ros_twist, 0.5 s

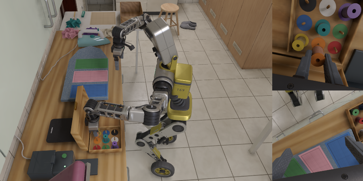R 336 59 260, 0 0 -100, 0 100 0, 110. L 373 478 91, 0 0 -100, -26 97 0, 25. Base. Camera 51 1153 1128, 11 -70 -70, -98 -18 3

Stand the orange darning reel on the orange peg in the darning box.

right_twist: {linear: {x: 0.000, y: 0.000, z: 0.000}, angular: {x: 0.00, y: 0.00, z: 0.00}}
right_gripper: {position: 0.110}
left_twist: {linear: {x: 0.000, y: 0.003, z: -0.020}, angular: {x: 0.00, y: 0.00, z: 0.00}}
left_gripper: {position: 0.021}
cmd_vel: {linear: {x: 0.000, y: 0.000}, angular: {z: 0.000}}
